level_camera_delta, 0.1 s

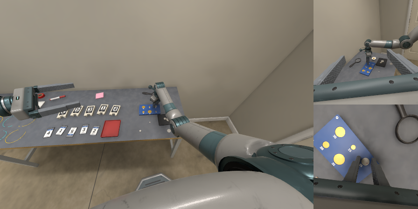R -11 771 629, -13 98 12, 70 0 71, 33. L -368 329 331, 78 26 57, 58 3 -81, 128. Camera 798, 0 77 64, 100 0 0

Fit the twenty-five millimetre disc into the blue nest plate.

R509480481501500501500 L500500500
